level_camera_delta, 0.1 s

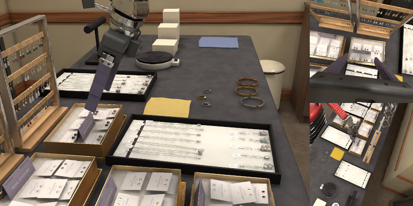R -139 308 697, -40 91 7, 15 -1 99, 104. Camera 1210, -1 43 90, 100 3 0

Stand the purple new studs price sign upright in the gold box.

R517481498500500499524
